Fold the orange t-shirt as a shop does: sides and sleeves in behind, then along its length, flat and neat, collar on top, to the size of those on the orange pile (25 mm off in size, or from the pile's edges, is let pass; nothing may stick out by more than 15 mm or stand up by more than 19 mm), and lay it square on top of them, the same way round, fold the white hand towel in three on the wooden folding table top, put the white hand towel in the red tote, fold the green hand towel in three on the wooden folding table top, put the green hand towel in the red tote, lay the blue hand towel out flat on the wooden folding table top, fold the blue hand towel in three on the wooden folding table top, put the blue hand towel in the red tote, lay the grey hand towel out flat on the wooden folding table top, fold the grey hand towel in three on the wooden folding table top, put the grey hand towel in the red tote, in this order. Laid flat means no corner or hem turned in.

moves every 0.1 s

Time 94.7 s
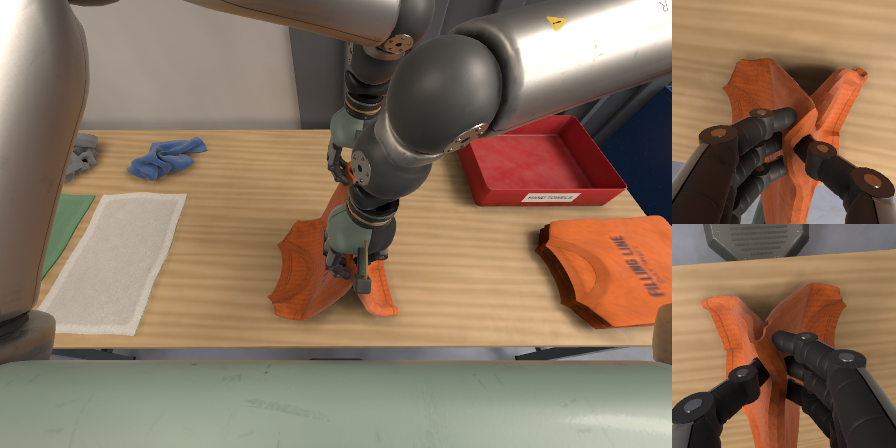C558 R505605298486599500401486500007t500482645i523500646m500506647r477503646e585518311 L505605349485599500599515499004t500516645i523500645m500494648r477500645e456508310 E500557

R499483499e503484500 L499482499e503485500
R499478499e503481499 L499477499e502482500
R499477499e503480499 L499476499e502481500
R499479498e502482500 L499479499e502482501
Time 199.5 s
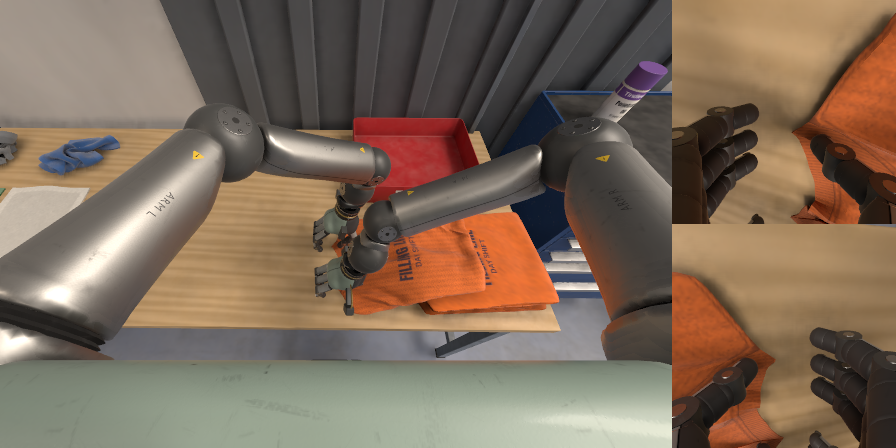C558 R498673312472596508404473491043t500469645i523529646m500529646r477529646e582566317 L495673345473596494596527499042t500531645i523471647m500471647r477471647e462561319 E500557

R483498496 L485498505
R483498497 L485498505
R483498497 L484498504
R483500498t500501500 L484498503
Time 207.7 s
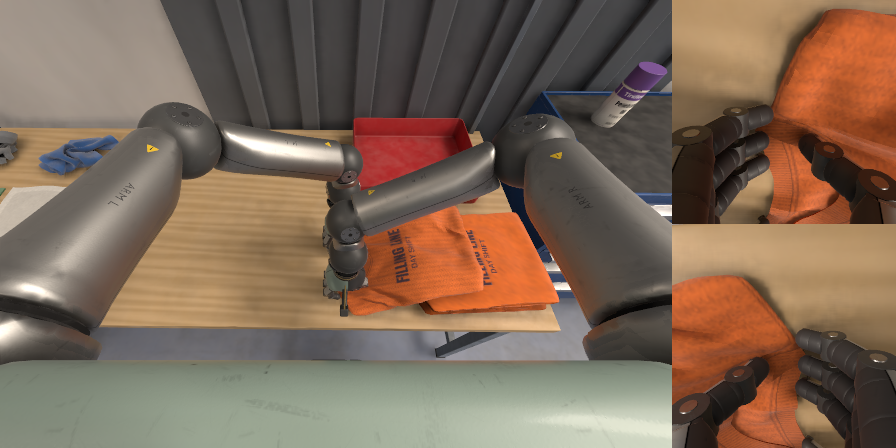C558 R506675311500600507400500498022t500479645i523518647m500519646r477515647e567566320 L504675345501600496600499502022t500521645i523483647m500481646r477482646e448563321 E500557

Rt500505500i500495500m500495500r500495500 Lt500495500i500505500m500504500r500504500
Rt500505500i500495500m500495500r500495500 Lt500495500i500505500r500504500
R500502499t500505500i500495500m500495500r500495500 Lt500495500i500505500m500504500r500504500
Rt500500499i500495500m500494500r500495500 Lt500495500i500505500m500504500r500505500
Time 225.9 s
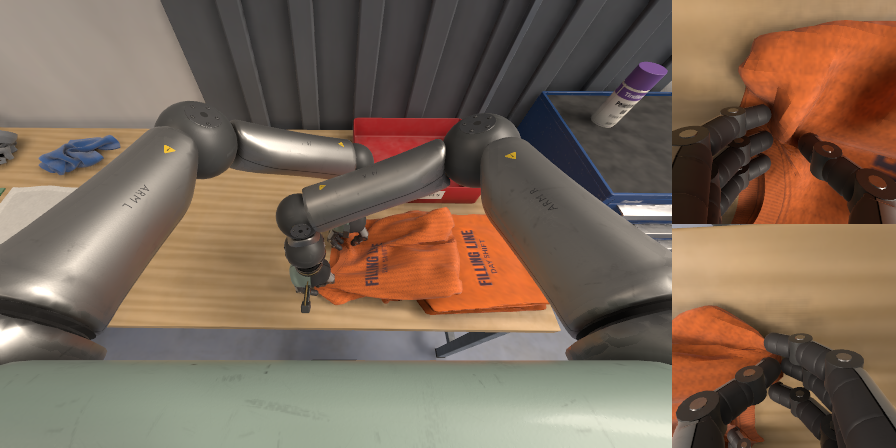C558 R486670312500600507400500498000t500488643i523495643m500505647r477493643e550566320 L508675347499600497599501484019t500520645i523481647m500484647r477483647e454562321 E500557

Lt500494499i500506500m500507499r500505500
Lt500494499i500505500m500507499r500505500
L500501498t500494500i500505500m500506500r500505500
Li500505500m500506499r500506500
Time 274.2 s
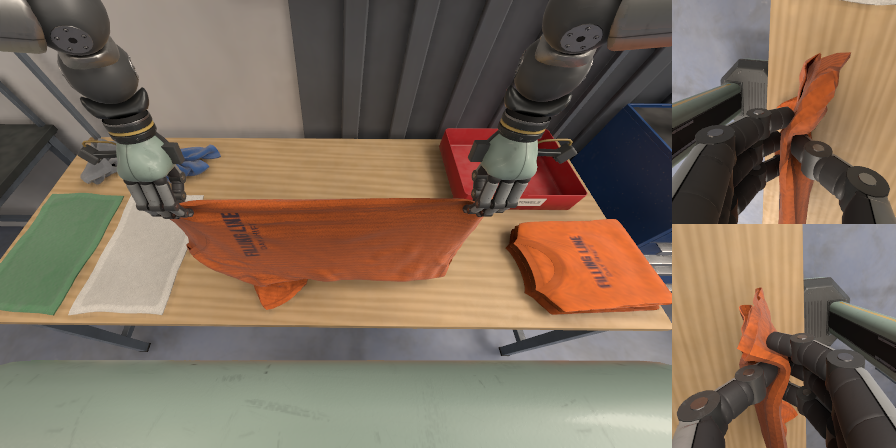C558 R568603324500598479499479402002t500487644i523496644m500506648r477499645e612503285 L425603325499598479501521598002t500513645i523499645m500493648r477497646e384503284 E500557

R500518516e500519515 L499518517503500500500e501516516
R501517515503501500500 L500517516503500500500e501516514
R501517515503501500500 L500516514503500500500e500517513
R501514512502500500500e497513512 L500514512e501514511
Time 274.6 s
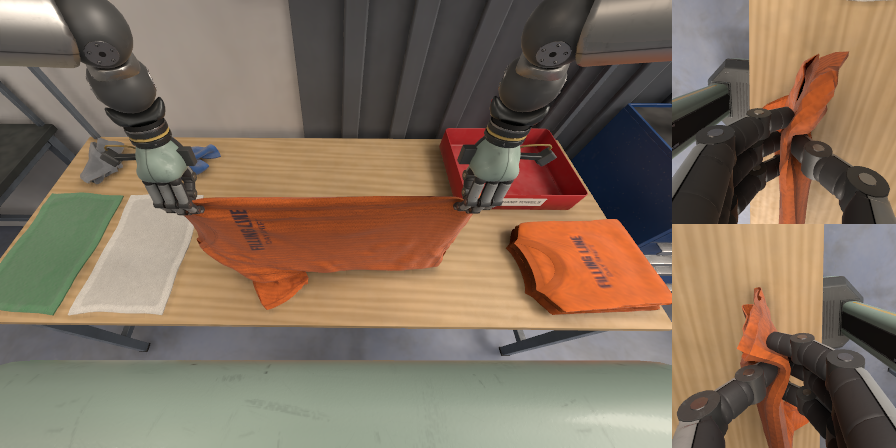C558 R568612332501599483499483401002t500487644i523496644m500506648r477499645e612509290 L425612333499599483501517599002t500513645i523499645m500493648r477497646e384510289 E500557

R500511509502500500500e500516510 L500511509502500500500e503509510
R500506505e501511506 L500506505e503504506
R501501501 Le502501503
hold
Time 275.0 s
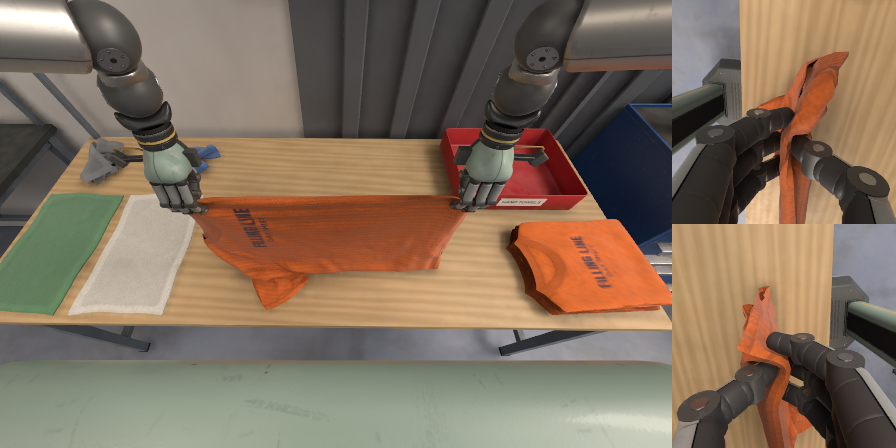C558 R568614334500599485499485401002t500487644i523496644m500506648r477499645e613513293 L425614335499599484501516599002t500513645i523499645m500493648r477497646e385513291 E500557

hold
hold
B501500500
B507500500
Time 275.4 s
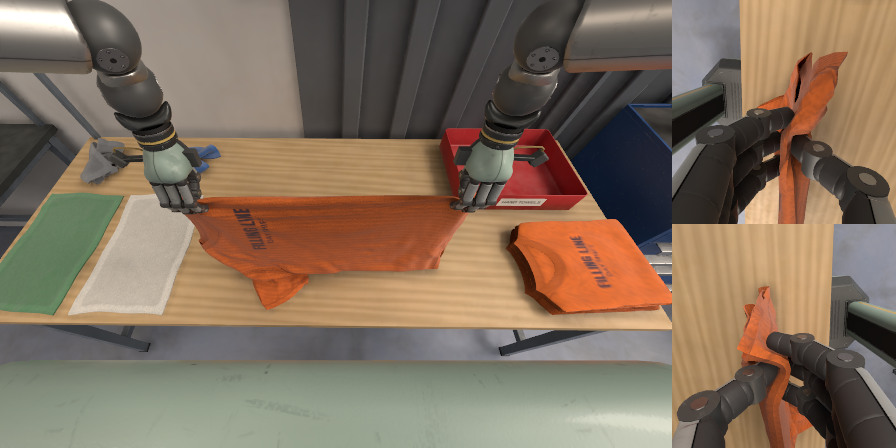C558 R568614334500599485499485401002t500487644i523496644m500506648r477499645e613513293 L425614335499599484501516599002t500513645i523499645m500493648r477497646e385513292 E500557

B519500499
B531501499
B537501499
B535501499
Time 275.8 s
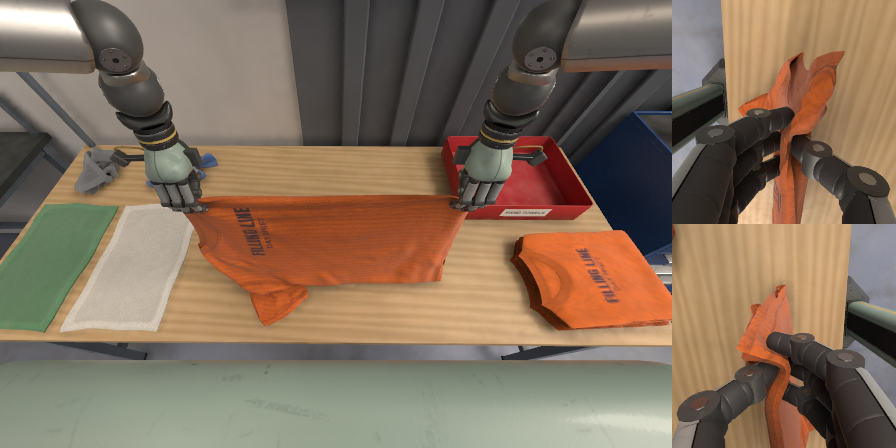C558 R568614335500599485499485401002t500487644i523496644m500506648r477499645e612513292 L425615336499599484501516599002t500513645i523499645m500493648r477497646e385513290 E500557

B527500500
B515500500
hold
hold
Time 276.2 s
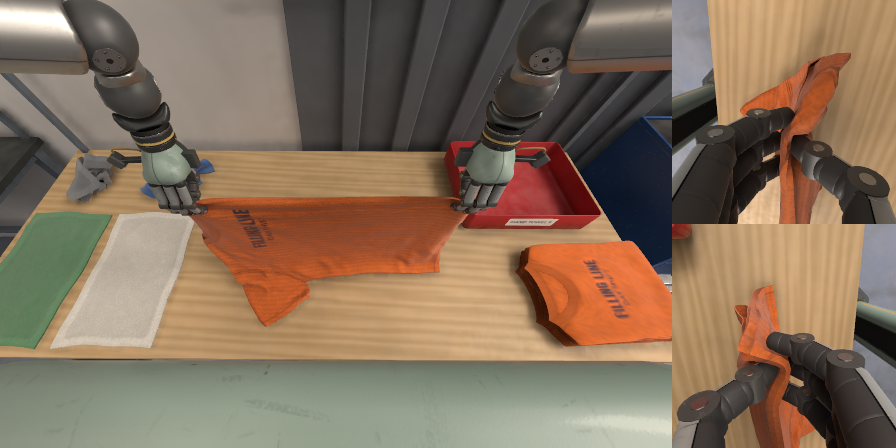C558 R568614333500599485499485401002t500487644i523496644m500506648r477499645e613513291 L425614334499599484501516599002t500513645i523499645m500493648r477497646e384512289 E500557

hold
hold
hold
hold
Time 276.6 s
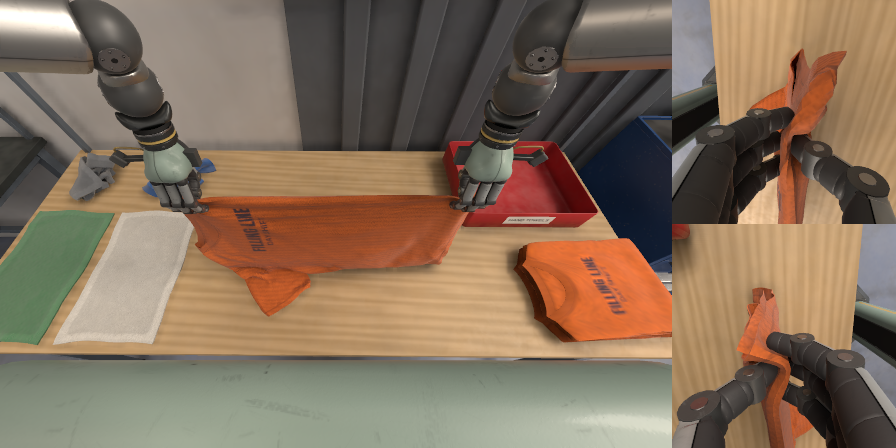C558 R568614335500599485499485401002t500487644i523496644m500506648r477499645e612513293 L425614336499599484501516599002t500513645i523499645m500493648r477497646e385513292 E500557

hold
hold
hold
hold
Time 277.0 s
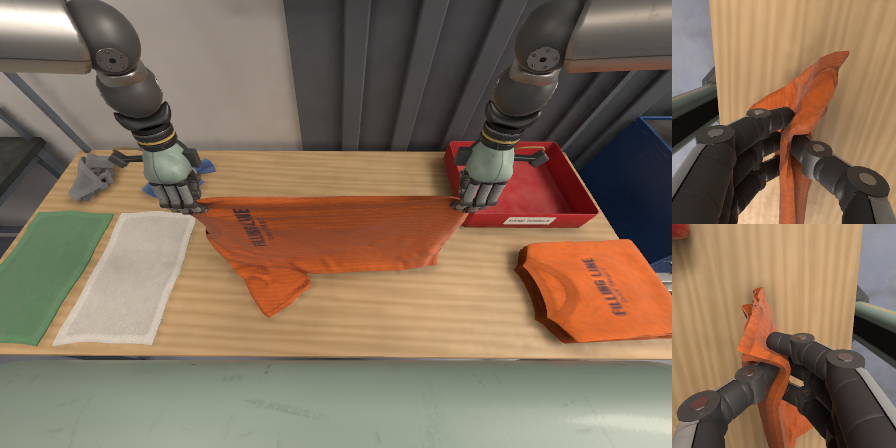C558 R568614334500599485499485401002t500487644i523496644m500506648r477499645e613513293 L425614335499599484501516599002t500513645i523499645m500493648r477497646e385513291 E500557

R500500500 L500500500
hold
R500502502 L500502502
R500506504501500500500 L500506504501500500500
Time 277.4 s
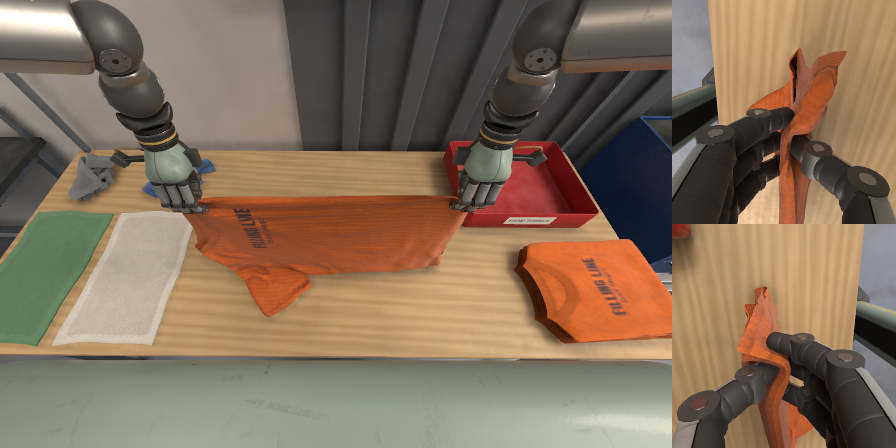C558 R568615335500599485499485401002t500487644i523496644m500506648r477499645e612513293 L425615336499599484501516599002t500513645i523499645m500493648r477497646e385513292 E500557

R501512506502500500500 L500511507502500500500
R501516510503500500500 L500515509503500500500e500515509
R500518512503500500500e498517510 L500519511504500500500e498520509
R500520514504500500500e500521510 L500521514504499500500e500519510
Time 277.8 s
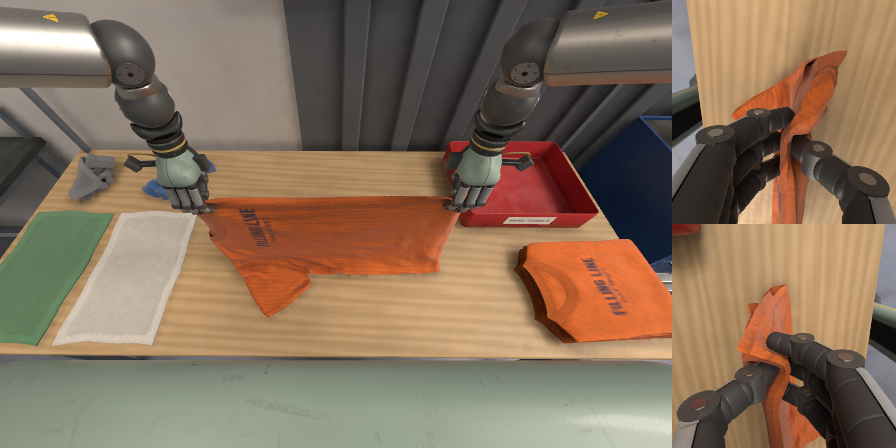C558 R568622340500599489499489401002t500487644i523496644m500506648r477499645e612518297 L425623341499599489501511599002t500513645i523499645m500493647r477497646e385518295 E500557

R500521514504500500500e499520510 L500521514504499499500e501520510
R500521514504500500500e498520510 L500520514504500499500e501520509
R500521513504500500500e498521509 L499521513504500500500e501519509
R501520513504500500500 L500520513504500500500e502520509
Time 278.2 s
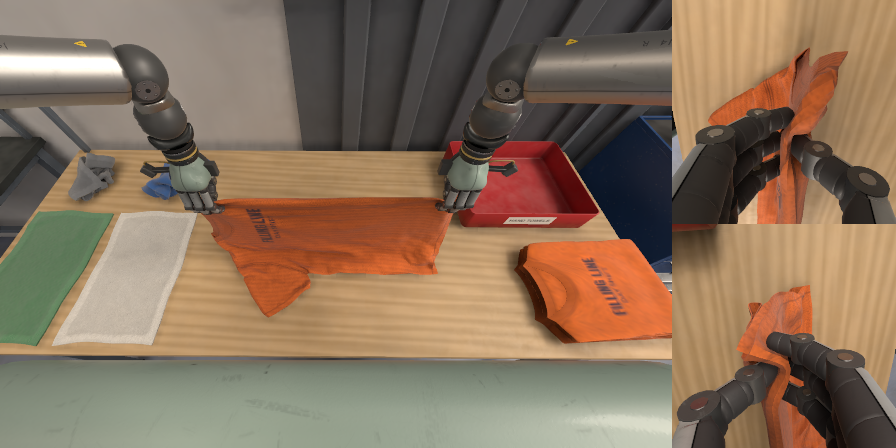C558 R568632347500600494499494400002t500487644i523496644m500506648r477499645e612527300 L425632348500600494501506600002t500513645i523499645m500493647r477497646e385527298 E500557

R501521514504500500500 L500520513504500500500e503520509
R500521515504500501500e495520509 L500521514504499500500
R500521515504500501500e497524508 L500521515504499500500
R501521515504500500500 L500520515504500500500
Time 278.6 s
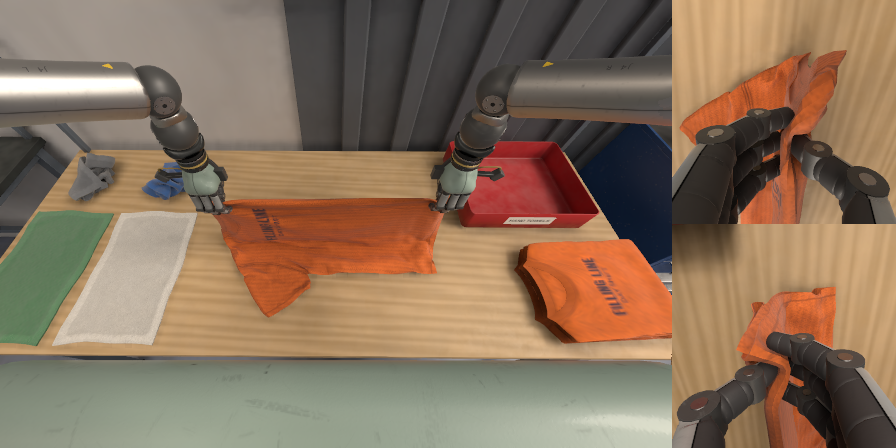C558 R568642354500600499500499400002t500487644i523496644m500506648r477499645e610534303 L425642355499600499500501600002t500513645i523499645m500493647r477497646e387534302 E500557

R501520515503500500500 L501519515503500499500
R500519515503500500500 L500519516503500499500
R499519516 L500519517503500500500
R500518517502500500500 L500519517
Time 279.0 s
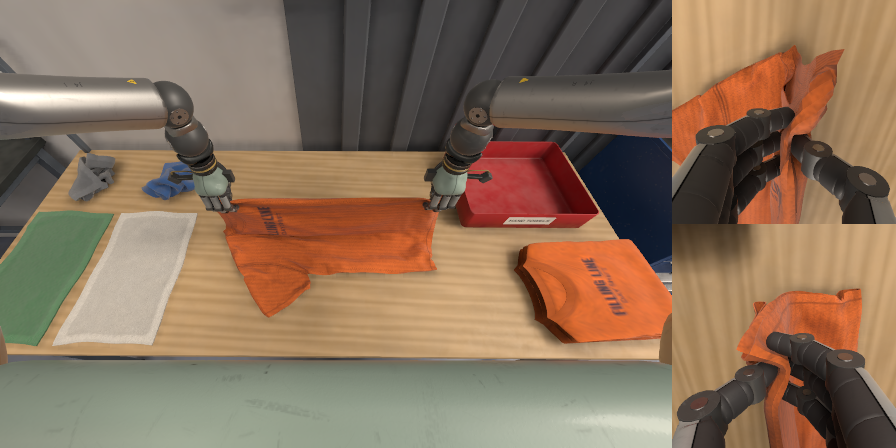C558 R568651361500600502500502400002t500487644i523496644m500506648r477499645e606540307 L426651362500600502500498600002t500513645i523499645m500493647r477497646e391539306 E500557

R501518518503500500500 L500519517502500500500
R501519517 L500518517503500500500e512521509
R500519516503500500500 L500518517503500500500e512523508
R500518517 L499519516503500500500
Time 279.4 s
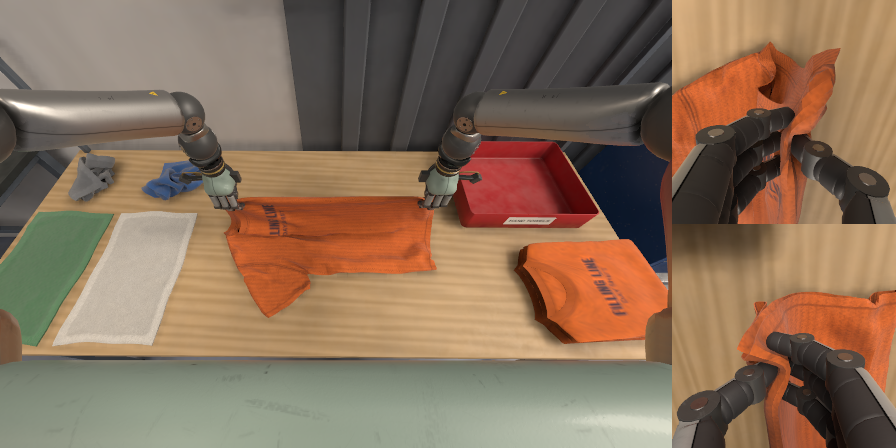C558 R568660369500600505500505400002t500487644i523496644m500506648r477499645e601546311 L426659370500600505500495600002t500513645i523499645m500493647r477497646e395547309 E500557

R500518517502501500500 L500518517
R500518517503500500500 L500518517502500500500
R501519517 L500518517503500500500
R501518518502500500500 L500518517
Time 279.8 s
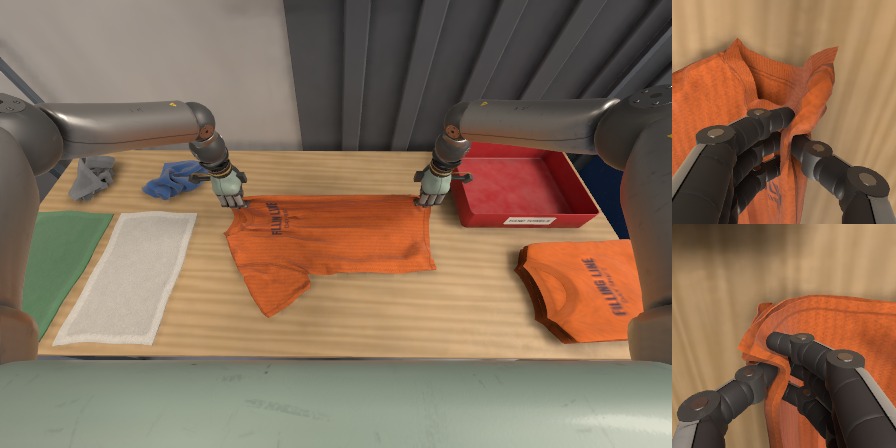C558 R568668378500600508500508400002t500487644i523496644m500506648r477499645e594553314 L426668378500600508501492600002t500513645i523499645m500493647r477497646e402554313 E500557

R500518517 L500518517
R500518517e475526505 L500518517501500500500
R500519517 L500518518
R501519516501501500500 L499519518
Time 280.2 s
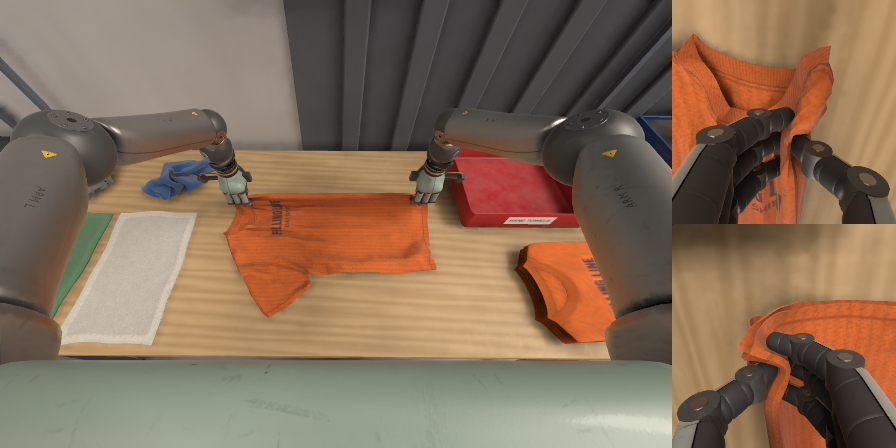C558 R568675385500600508500508400002t500487644i523496644m500506648r477499645e584563317 L426675386500600508501492600002t500513645i523499645m500493647r477497646e412562316 E500557

R500518516 L499519517
R501517515 L499518514501499500500
R501516513 L498517512502499501500
R500512511502500500500 L499512511
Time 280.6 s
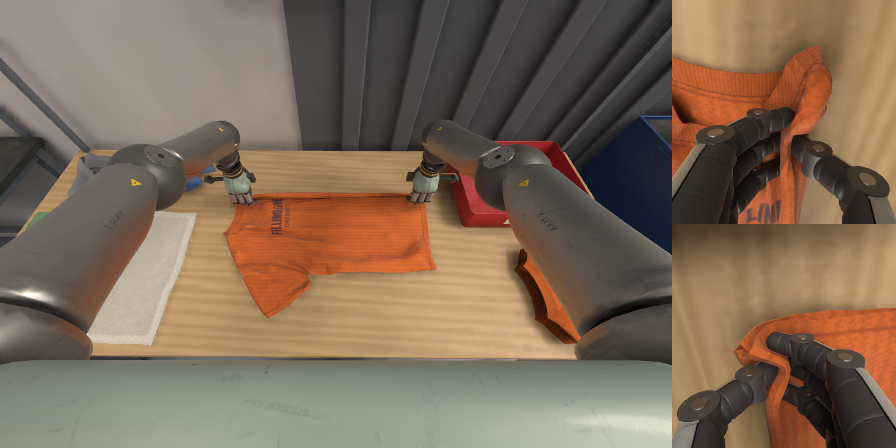C558 R568685393499600508499508400002t500487644i523496644m500506648r477499645e566577316 L425685394500600509500491600002t500513645i523499645m500493647r477497646e430576317 E500557

R497505507e471531489 L501505507502500500500
R499499502502500500500e489515493 L501499502
hold
hold
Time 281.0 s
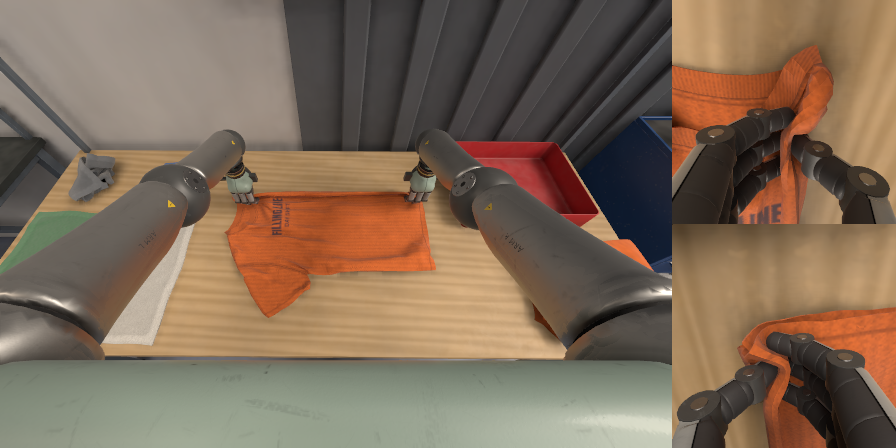C558 R568686395499600510500510400002t500487644i523496644m500506648r477499645e558585314 L426686396500599510500490599002t500513645i523499645m500493647r477497646e437584315 E500557

hold
hold
hold
L500497496
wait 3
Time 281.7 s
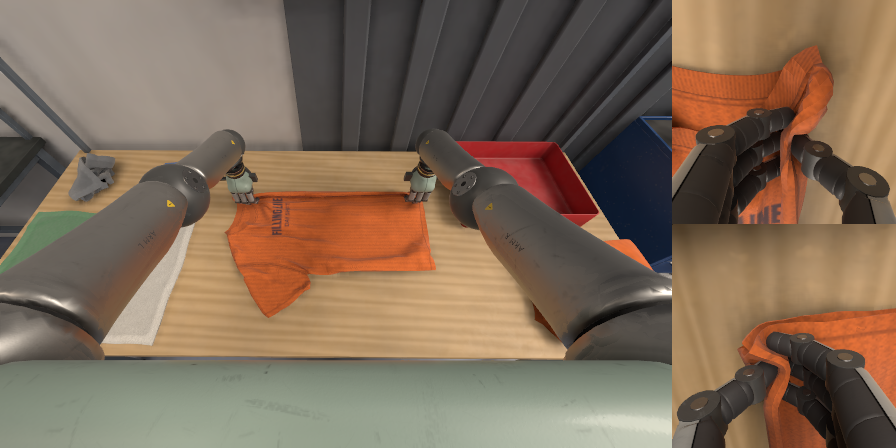C558 R568686396499599510499510401002t500487644i523496644m500506648r477499645e559585314 L426686396500599511500489599002t500513645i523499645m500493647r477497646e437584315 E500557

hold
B502500500
B510500500
B521500500
B530500501
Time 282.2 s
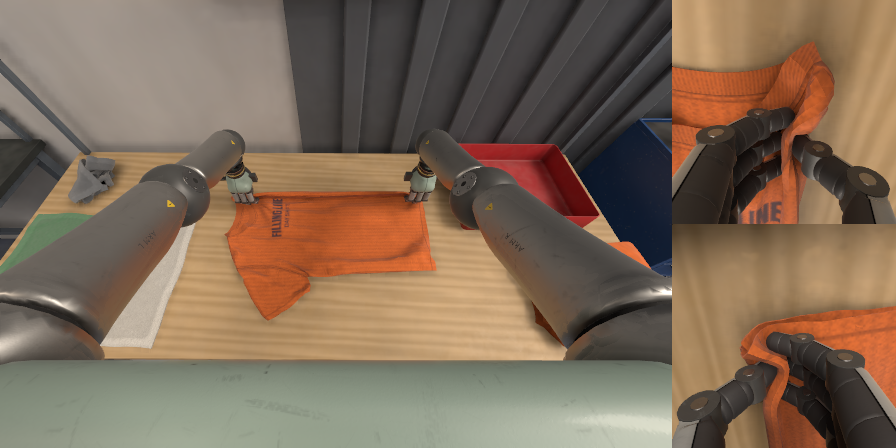C557 R568686397499599511499511401002t500487644i523496644m500506648r477499645e559585316 L426686397500599511500489599002t500513645i523499645m500493647r477497646e437584317 E500557

B536501501
B536501501
B531500500
B521500500
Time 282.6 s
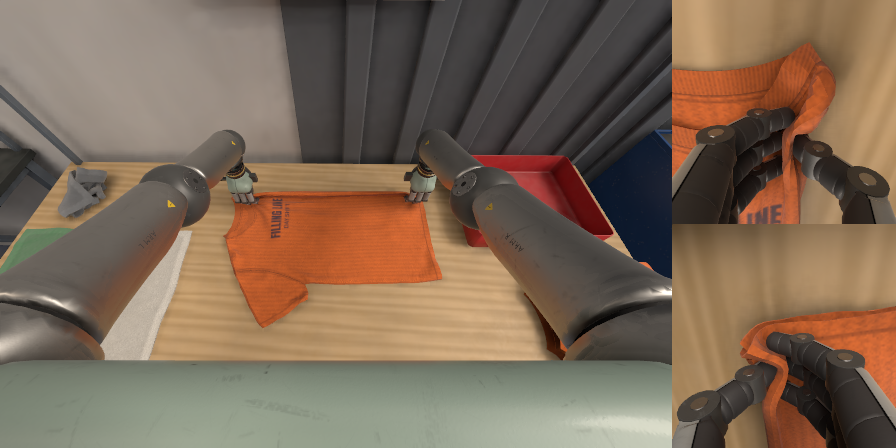C558 R568687395499600510499510400002t500487644i523496644m500506648r477499645e559585312 L426687395500599510500490599002t500513645i523499645m500493647r477497646e437584313 E500557

B509500500
hold
hold
hold
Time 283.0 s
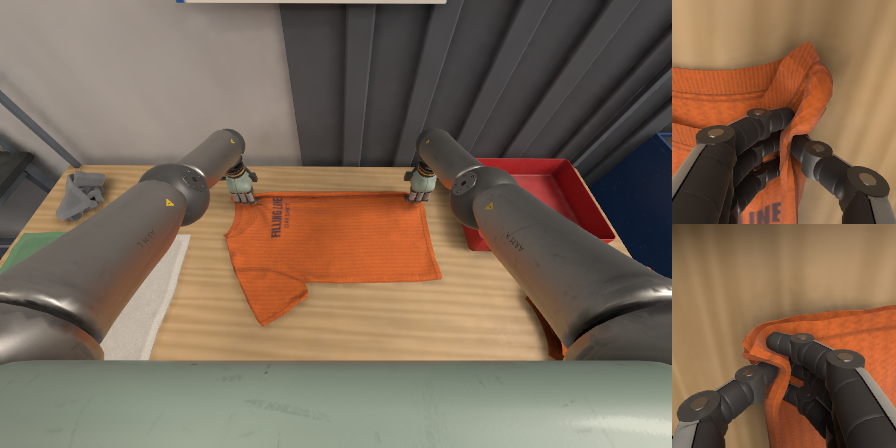C558 R568686395499599510499510401002t500487644i523496644m500506648r477499645e558585313 L426686396500599511500489599002t500513645i523499645m500493647r477497646e437584314 E500557

hold
hold
hold
hold
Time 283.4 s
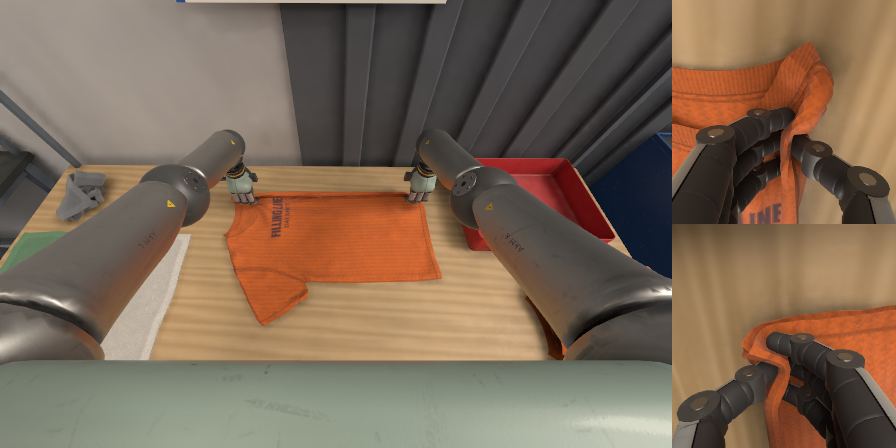C558 R568687395499599510499510401002t500487644i523496644m500506648r477499645e559585313 L426687396500599510500490599002t500513645i523499645m500493647r477497646e437584314 E500557

hold
hold
hold
R500498496
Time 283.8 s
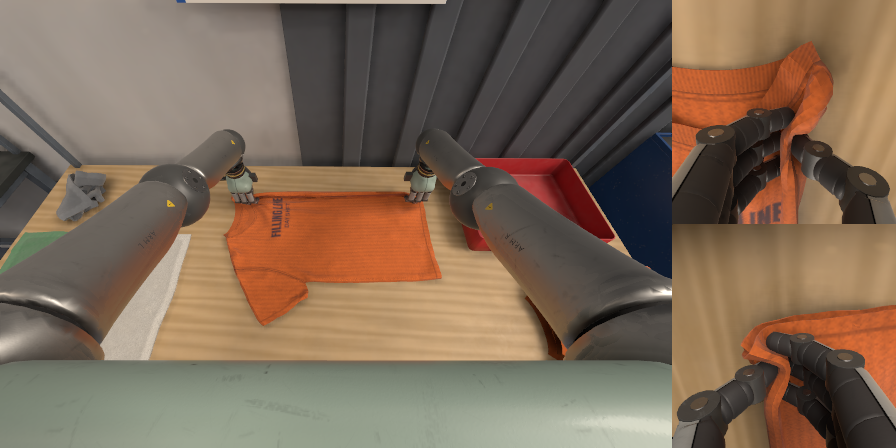C558 R568686396499599510499510401002t500487644i523496644m500506648r477499645e559585314 L426686396500599511500489599002t500513645i523499645m500493647r477497646e437584315 E500557

Rt500510495i500502500m500492496r500500499 L501498496t500489494i500500499m500507496r500502498
R499498495t500497499i500517503m500507499r500514502e503497501 Lt500502498i500487501m500493499r500488500
Rt500484501i500526503m500521499r500522502e503496502 L502497495t500516500i500476502m500481500r500477501
R499497496t500479501i500527502m500518499r500525501 Lt500521501i500473502m500483500r500474501
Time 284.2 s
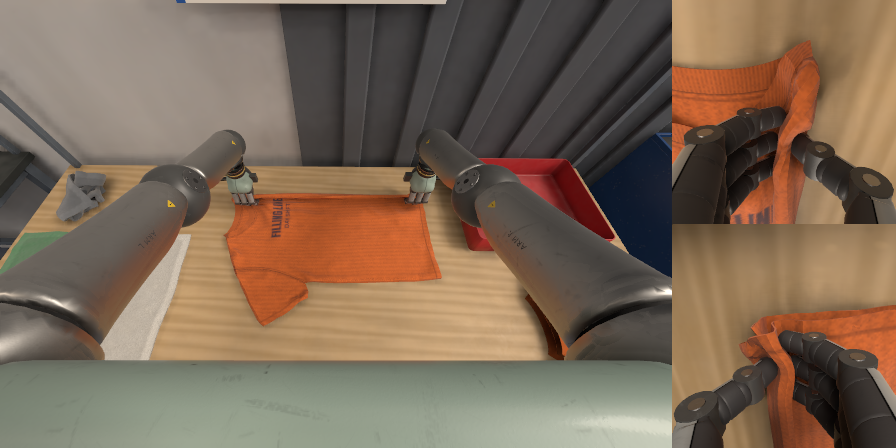C558 R568686395499599510499510401012t500484644i523510646m500513647r477510647e559584314 L426686396500599511500489599012t500516644i523488646m500486647r477488646e437584315 E500557

R499497496t500482501m500518499r500518500e503497501 Lt500519501i500481501m500481500r500480501e497497501
R499496496t500490500i500514500m500511500r500514500e504494502 L501497496t500511500m500489499r500489500
R500496496i500508500m500507500e503496502 L500496496t500505500
R500496496 L500495496t500501500i500498500m500498500
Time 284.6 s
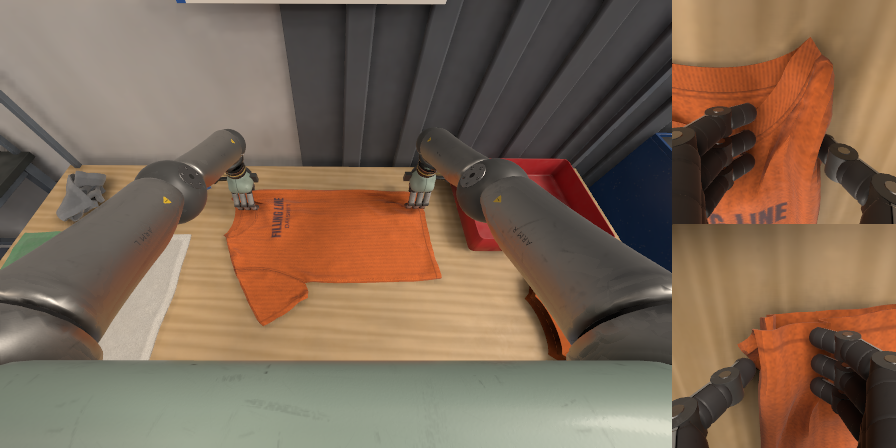C558 R567686395499599510499510401045t500468645i523529647m500530647r477529647e561582315 L426687396500599511500489599046t500533645i523470647m500469647r477469647e436583315 E500557

R500495496 L500494496
R500494495 L501493496
R500492495 L500493496
R501490496 L500491496
